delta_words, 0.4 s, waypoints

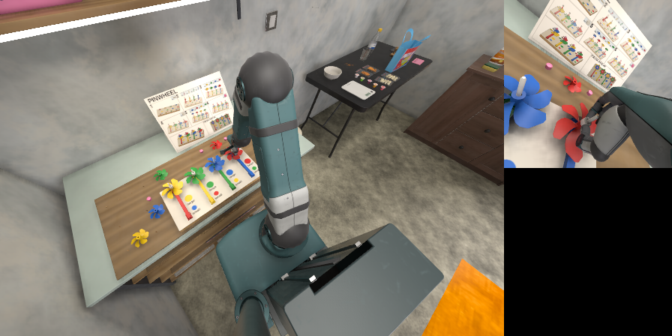R -95 689 558, 0 100 0, -36 0 93, 3, tips 18 33 106, 19 59 108, 7 43 67. Base. Camera 752, 0 84 55, 100 0 0

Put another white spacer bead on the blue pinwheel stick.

R down 1 open 5t500495502i500504500m500500500 B500500500
